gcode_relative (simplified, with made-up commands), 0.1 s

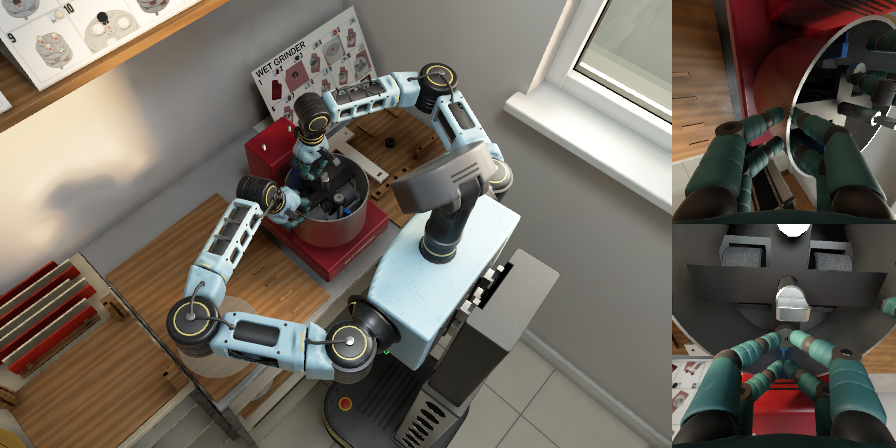R 476 -126 224, 8 0 -100, 8 100 0, 8, tips 17 -10 131, 19 14 131, -19 5 131, -19 -5 130. L 419 -10 212, -3 -46 -89, -7 -88 47, 0, tips 19 7 131, 19 -7 130, -19 -7 130, -19 7 130. Base. Camera -91 482 1311, 32 -41 -85, -78 -63 1

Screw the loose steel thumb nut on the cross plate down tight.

T1 G91 G1 X-0.4 Y-1.0 Z-0.2 A-0.2 B0.4 C-3.6 S0.0
T1 M100 (ring) 0.0 -0.6 1.0
